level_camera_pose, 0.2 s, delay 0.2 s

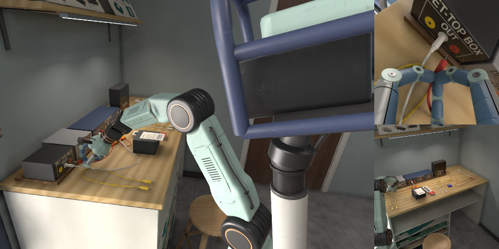R -384 523 777, -65 76 1, -14 -14 98, 1, tips 0 -11 133, 5 2 131, -7 6 134. Base. Camera 569, 3 39 92, 100 -7 0
R404631444435576501486486598001t500500500i500500500m500500500 B500500500

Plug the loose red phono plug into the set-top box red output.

R404631445434576502487487598000t500510493i490495493m514490488
